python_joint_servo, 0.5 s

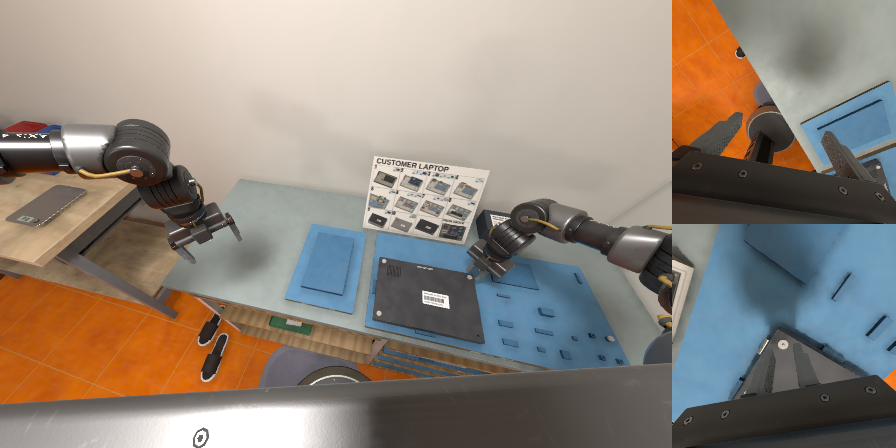R joints 59 60 -85 86 -67 -13 -8, 440 -488 903, -1 0 -100, -87 -49 1, 26. L joints 105 43 -114 117 -72 3 15, 455 296 1099, 0 0 -100, 54 -84 0, 110. Torso joints 902. Base. Camera 116 -4 1594, 63 -3 -78, -5 -100 0
right.servo_j([1.030, 1.055, -1.482, 1.496, -1.172, -0.224, -0.133])
right.gripper.move(0.026)
left.servo_j([1.825, 0.750, -1.998, 2.050, -1.260, 0.056, 0.263])
left.gripper.move(0.110)
torso.move(0.902)
base.move(0.000, 0.000, 0.000)

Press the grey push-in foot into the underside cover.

right.servo_j([0.995, 1.039, -1.489, 1.453, -1.117, -0.231, -0.167])
right.gripper.move(0.022)
